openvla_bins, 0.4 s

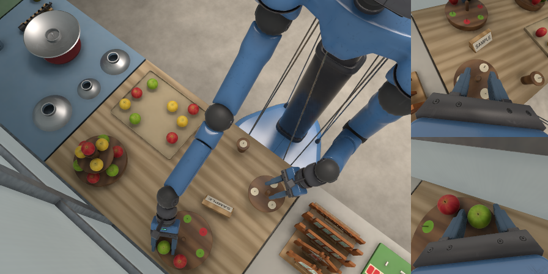R -151 402 1261, -11 90 42, -99 -15 5, 61. L 236 189 1247, -66 37 65, -21 -92 32, 40. Base. Camera 1373, 0 -33 -94

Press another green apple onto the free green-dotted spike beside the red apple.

125 103 116 128 130 133 166 128 128 128 128 128 128 110 128 128 128
